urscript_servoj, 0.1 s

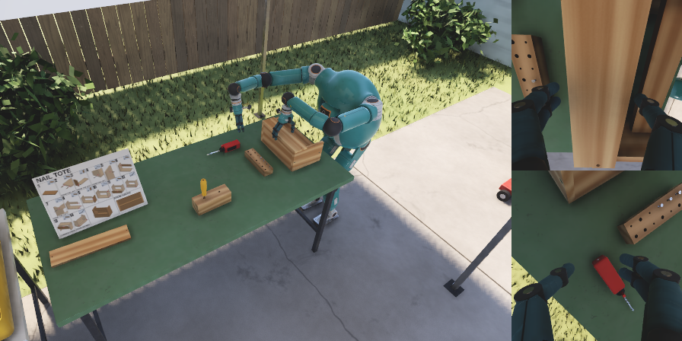R joints 87 53 -42 63 88 -98 -33, 617 -239 128, -5 28 -96, 50 84 22, 65, tips 0 -41 146, 12 41 147, -12 40 147. L joints 110 34 -70 95 93 -94 83, 452 -30 152, 0 0 -100, -100 3 0, 108, tips 0 64 146, 12 -61 147, -12 -62 147. Torso joints 421. Base. Camera 1529 1197 1359, -43 -59 -68, -83 55 5
servoj([1.5242, 0.9180, -0.7368, 1.0969, 1.5312, -1.7127, -0.5817]) # right
rq_move(124) # right
set_thumb([0.000, -0.041, 0.146]) # right
set_index([0.012, 0.041, 0.147]) # right
set_middle([-0.012, 0.040, 0.147]) # right
servoj([1.9245, 0.5922, -1.2252, 1.6518, 1.6256, -1.6350, 1.4478]) # left
rq_move(36) # left
set_thumb([0.000, 0.064, 0.146]) # left
set_index([0.012, -0.061, 0.147]) # left
set_middle([-0.012, -0.062, 0.147]) # left
set_torso([0.421])
set_base([0.000, 0.000, 0.0000])

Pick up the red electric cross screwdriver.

servoj([1.5823, 0.8518, -0.7964, 1.0033, 1.4338, -1.6773, -0.7346]) # right
set_thumb([0.000, -0.042, 0.146]) # right
set_middle([-0.012, 0.041, 0.147]) # right
rq_move(35) # left
set_thumb([0.000, 0.065, 0.146]) # left
set_index([0.012, -0.062, 0.147]) # left
set_middle([-0.012, -0.061, 0.147]) # left
